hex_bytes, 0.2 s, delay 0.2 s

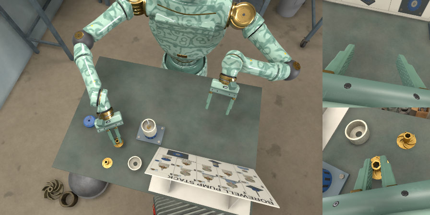R -225 940 252, 26 69 -67, -94 1 -34, 16. L 214 892 377, -23 70 -68, -95 -1 32, 78. Base. Camera 1821, -3 92 40, 100 3 0

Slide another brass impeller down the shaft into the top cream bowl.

92076B6BD79A80383EED780080080080080080049E800800800
